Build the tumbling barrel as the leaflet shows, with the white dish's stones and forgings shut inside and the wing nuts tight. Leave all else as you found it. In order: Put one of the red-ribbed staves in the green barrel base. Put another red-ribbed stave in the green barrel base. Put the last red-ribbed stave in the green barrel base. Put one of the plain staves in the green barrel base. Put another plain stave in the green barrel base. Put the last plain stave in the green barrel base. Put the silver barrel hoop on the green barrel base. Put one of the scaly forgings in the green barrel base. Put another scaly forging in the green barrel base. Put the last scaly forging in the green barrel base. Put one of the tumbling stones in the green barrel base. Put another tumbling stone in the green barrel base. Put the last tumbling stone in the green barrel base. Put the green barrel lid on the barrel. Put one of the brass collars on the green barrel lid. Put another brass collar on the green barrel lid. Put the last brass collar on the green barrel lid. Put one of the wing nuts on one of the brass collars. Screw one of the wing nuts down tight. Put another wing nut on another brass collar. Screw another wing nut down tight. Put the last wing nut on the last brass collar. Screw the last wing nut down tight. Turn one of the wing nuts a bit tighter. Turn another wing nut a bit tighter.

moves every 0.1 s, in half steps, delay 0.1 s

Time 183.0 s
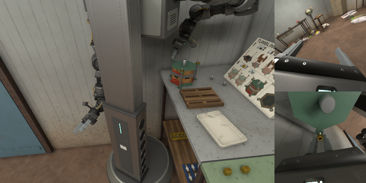C534 R555602501471594518447500415020e631521468 L404664399451514414438563546110e436590472

R500516500
R500520500
R500518500
R500514500500500500511
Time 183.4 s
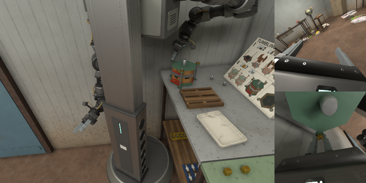C534 R555605501471594518447500415020e631523467 L404664399451514414438563546110e436590472

hold
hold
hold
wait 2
R500486500
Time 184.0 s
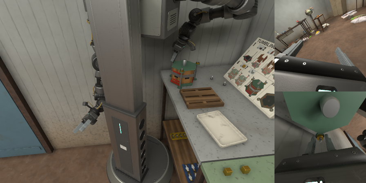C534 R555606501471594518447500415031e630525466 L404664399451514414438563546110e436590472

R503470501
R512454509499500498500
R526450518497500495500
R547462536495500491500
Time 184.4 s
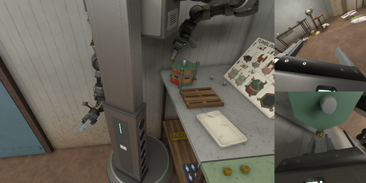C534 R556601502471594518447500415031e631520467 L404664399451514414438563546110e436590472

R566486551492500489500e504454512
R585516565491500487500e499470512
R598536572491500484500
R602550574490500482500
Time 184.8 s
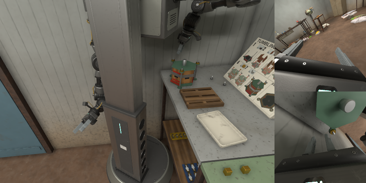C534 R571599513479597513447500415031e631511471 L404664399451514414438563546110e436590472

R602552574490500482500
R602554574490500482500
R616562601484504484500
R505514509494498501500 B500500500
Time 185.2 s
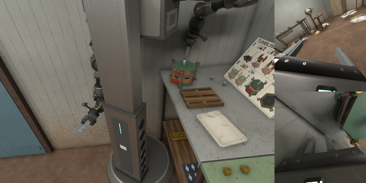C534 R584604520489599513447505415031e630512471 L403664397451515414438563547110e436590472

R503512510
hold
hold
hold
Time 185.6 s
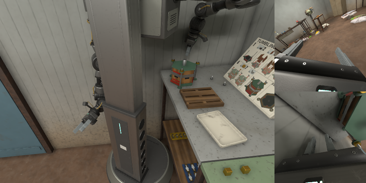C534 R585605520490598515448508415031e631513470 L404664399451514414438563546110e436590472

R498506505
R498504505
R499504503 L502498504
R498502501
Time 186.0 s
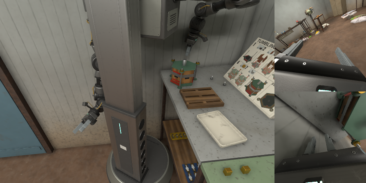C534 R585605520489598514448506415031e631513470 L404664399451514414438563546110e436590472

R498502501
R499502498
R499502494
R500500484
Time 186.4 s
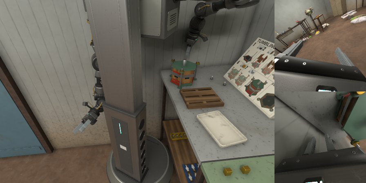C534 R585605520489599513448505415031e631512470 L404664399451514414438563546110e436590472

R503498469
R516498457497500499500
R531506452496500497500
R549516453493500495500
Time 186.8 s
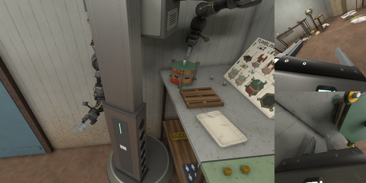C534 R587605514489599511448503415031e634512465 L404664399451514414438563546110e436590472

R567526457490500494500
R582532462489500492500e518502465
R588536461489500492500e515502469
R586536462491500491500e513502473
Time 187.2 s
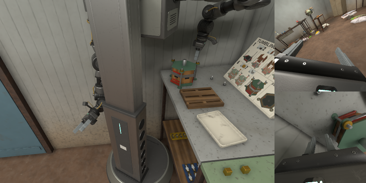C534 R601610505494600504448500415031e638513458 L404664399451514414438563546110e436590472

R579532466491500491500
R564526472492498493500
R542518482
R524510489496500497500
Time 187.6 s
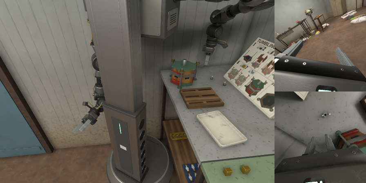C534 R616617498498600498449497414031e640514454 L404664399451514414438563546110e436590472

R512504496
hold
hold
hold
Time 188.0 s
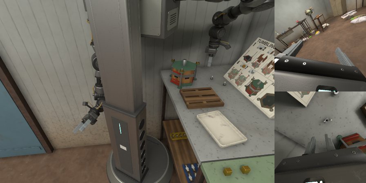C534 R618617497499600497448497414031e640514454 L404664399451514414438563546110e436590472

B498500496
B488500483
B474501465
R497496490 L498502496 B463502448
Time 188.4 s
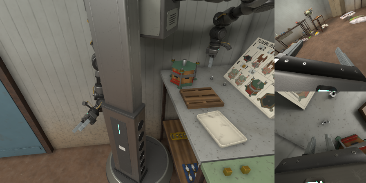C534 R619618489499600496445496417031e637514443 L400663400447513416440564548110e435590470

B457502439
R497496490 B455503439
B461502447
L499500507 B472501462
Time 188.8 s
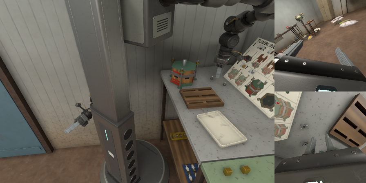C534 R615617448499600497431497428031e627514402 L384664399433515427449563559110e432590464

B486501482
R503502510 L503498505
R505504509
hold
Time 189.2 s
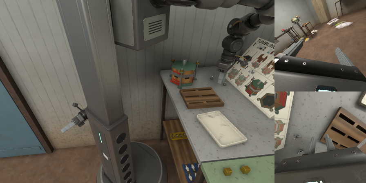C534 R614617442498600497429497430031e623514394 L382664401431514429451563560110e431590463

hold
hold
hold
hold
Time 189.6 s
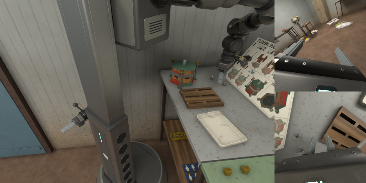C534 R613617442498600497429497430031e623514395 L381664400431514429451563560110e431590463

hold
hold
hold
R500502509500510500500
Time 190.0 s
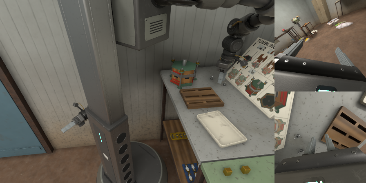C534 R614618442498600497429497430031e623514395 L382664400431514429451563560110e431590463

R504506525500522500503
R508514548501542497500
R512518569501560497500
R517524586501576497500
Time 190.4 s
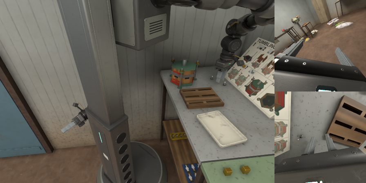C534 R615620451499600498412498452034e621518402 L382664400431514429451563560110e431590463

R519526599501586497500
R519528601501592497500
R519528601503592496500
R518526592503584496500
